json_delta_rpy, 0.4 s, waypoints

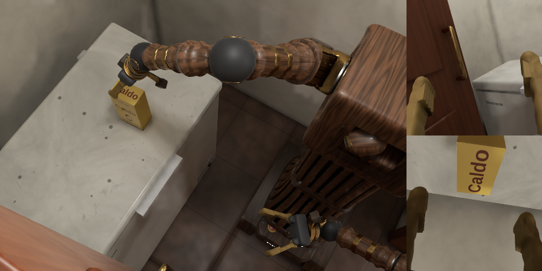R 275 -687 1131, 4 -44 -90, 100 -5 7, 100. L 415 -118 1012, 58 -75 32, -79 -62 -1, 100. Camera 665 -163 2186, -32 -21 -93, -53 85 -1

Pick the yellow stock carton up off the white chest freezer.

{"right": {"position": {"x": 5.8, "y": -13.5, "z": -38.0}, "rotation": {"roll": -8.1, "pitch": 4.4, "yaw": 4.7}}, "left": {"position": {"x": -5.2, "y": -9.6, "z": -25.3}, "rotation": {"roll": -3.3, "pitch": -1.3, "yaw": 1.8}}}
